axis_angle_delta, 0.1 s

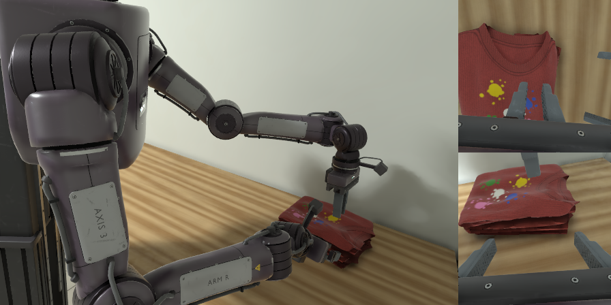R 569 17 79, 62 60 -50, 69 -72 -1, 110. L 657 93 133, 8 -8 -99, -72 -69 -1, 20. Base. Camera 211 -650 581, 15 92 -37, 99 -11 12

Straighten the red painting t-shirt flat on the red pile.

right position: 0.0 0.0 0.0
left position: 0.1 0.0 -1.0; rotation: 0.65 0.76 0.01 1.2; gripper: 1.6
base: 0.0 0.0 0.0
